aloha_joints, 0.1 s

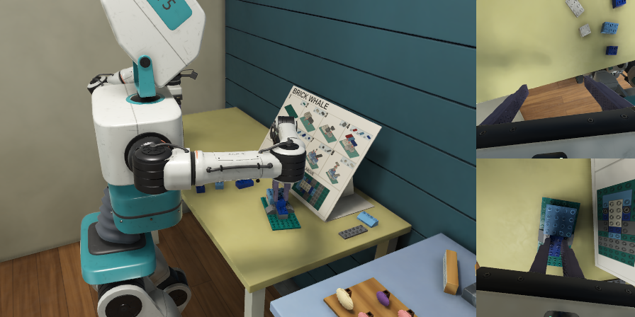R joints 88 11 -95 80 -91 85 -10, 484 -9 847, 1 0 -100, 98 -18 1, 24. L joints 114 112 -88 134 -79 113 -155, 219 440 972, 0 0 -100, 0 -100 0, 128. Torso joints 322. Base. Camera -36 -1030 1569, 30 84 -45, 94 -33 1
[1.988, 1.947, -1.539, 2.340, -1.377, 1.977, -2.709, 1.00, 1.533, 0.189, -1.650, 1.388, -1.596, 1.479, -0.183, 0.19, 0.322, 0.000, 0.000, 0.000]

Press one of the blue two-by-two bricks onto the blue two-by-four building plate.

[1.990, 1.946, -1.534, 2.339, -1.373, 1.981, -2.708, 1.00, 1.538, 0.193, -1.646, 1.392, -1.587, 1.487, -0.192, 0.00, 0.321, 0.000, 0.000, 0.000]
